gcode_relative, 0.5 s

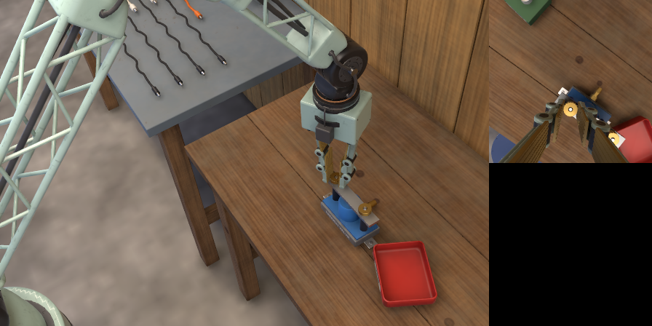R 790 1 122, 0 0 -100, 48 -88 0, 27. Camera 313 -652 1140, 24 60 -76, 86 -50 -12

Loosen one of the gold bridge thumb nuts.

G91 G1 X0.0 Y-0.1 Z0.0 A0.0 B0.0 C17.9 S17.5
